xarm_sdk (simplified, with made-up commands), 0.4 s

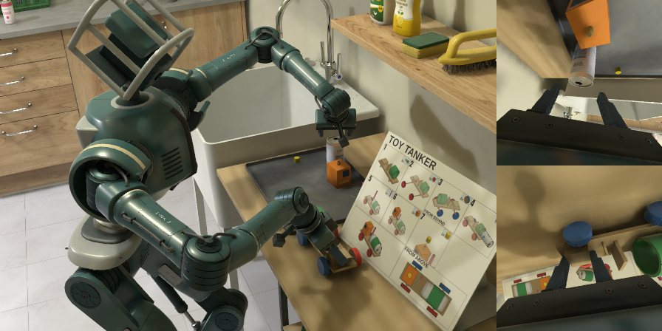R 512 -60 53, 45 28 -85, -53 85 1, 39. L 456 411 138, -9 66 -75, -99 -13 1, 70. Base. Camera 652 -1309 1005, -23 84 -49, 97 22 -7
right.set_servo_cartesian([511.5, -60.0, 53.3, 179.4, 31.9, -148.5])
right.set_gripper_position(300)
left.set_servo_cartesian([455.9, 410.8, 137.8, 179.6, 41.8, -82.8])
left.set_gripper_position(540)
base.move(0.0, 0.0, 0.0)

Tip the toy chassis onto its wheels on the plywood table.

right.set_servo_cartesian([515.0, -57.5, 53.2, 179.4, 32.0, -148.6])
right.set_gripper_position(220)
